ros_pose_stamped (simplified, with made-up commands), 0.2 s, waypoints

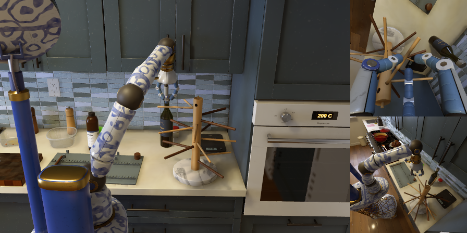R 469 -249 396, 20 1 -98, 98 0 20, 25, tips 0 -21 146, 18 10 146, -18 10 147. Base. Camera -969 -372 906, 92 5 -38, 6 -100 1
pose: {position: {x: 0.4691, y: -0.2488, z: 0.3962}, orientation: {x: 0.703, y: 0.705, z: 0.072, w: 0.067}}
gripper: {position: 0.0251}
thumb: {thumb_x: 0.0000, thumb_y: -0.0205, thumb_z: 0.1463}
index: {index_x: 0.0176, index_y: 0.0105, index_z: 0.1464}
middle: {middle_x: -0.0178, middle_y: 0.0105, middle_z: 0.1465}
base: {forward: 0.0000, left: 0.0000, turn_left: 0.000}

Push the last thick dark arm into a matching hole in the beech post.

pose: {position: {x: 0.4633, y: -0.1928, z: 0.3926}, orientation: {x: 0.666, y: 0.740, z: 0.070, w: 0.065}}
gripper: {position: 0.0249}
thumb: {thumb_x: 0.0000, thumb_y: -0.0200, thumb_z: 0.1463}
index: {index_x: 0.0177, index_y: 0.0106, index_z: 0.1464}
middle: {middle_x: -0.0173, middle_y: 0.0102, middle_z: 0.1463}
base: {forward: -0.0001, left: 0.0000, turn_left: 0.000}
